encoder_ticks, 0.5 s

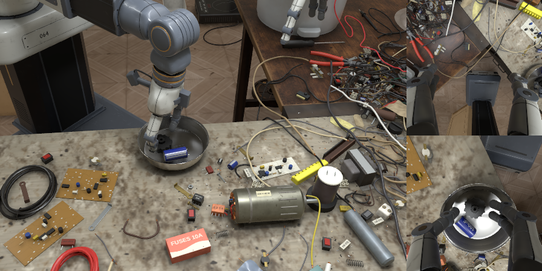R joints 1 89 107 -3 -96 -108, 547 -187 48, -13 -5 -99, -29 96 -1, 53, tips 0 -36 145, 12 35 146, -12 35 146. L joints -2 104 212 0 -104 92, 664 152 206, 0 0 -100, 0 -100 0, 126, tips 0 75 145, 12 -74 147, -12 -74 147. Torso joints 475. Camera 970 -624 617, -43 59 -69, 79 61 4
2055,3061,107,2017,952,823,53,0,-36,145,12,35,146,-12,35,146,2029,3230,212,2048,865,3091,126,0,75,145,12,-74,147,-12,-74,147,475

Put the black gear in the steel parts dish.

2056,3170,112,2016,842,817,63,0,-40,145,12,39,146,-12,40,146,2029,3230,212,2048,865,3091,126,0,75,145,12,-74,147,-12,-74,147,475
